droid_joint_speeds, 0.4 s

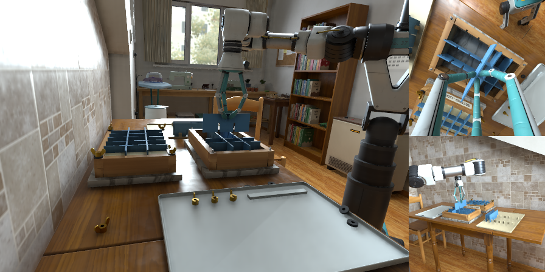R joints 47 96 -40 125 94 -89 -14, 413 -495 151, -1 -1 -100, 71 71 -1, 6, tips 0 -7 199, 9 5 199, -9 6 199. Torso joints 274. Base. Camera 1143 -177 288, -85 -47 -26, -49 87 5

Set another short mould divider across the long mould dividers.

[-0.02, -0.05, 0.00, -0.03, -0.03, -0.05, 0.04, 1.00, 0.000, 0.000, 0.000, 0.000, 0.000, 0.000, 0.000, 0.000, 0.000, 0.000, 0.000, 0.000, 0.000]
